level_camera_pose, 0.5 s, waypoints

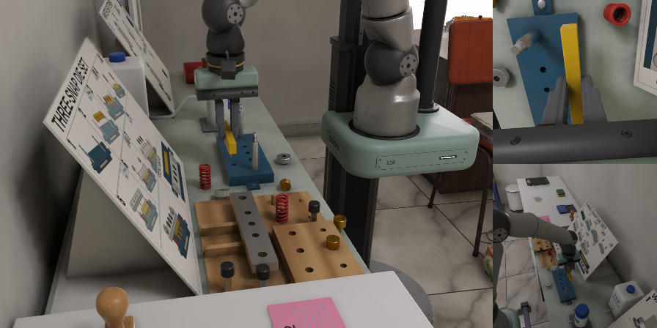R -41 367 903, 0 100 0, -98 0 -18, 13. Camera 421, -1 43 90, 100 1 0
R490592476500600500402500482013

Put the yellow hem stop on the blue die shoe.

R490598484500600500402500482000
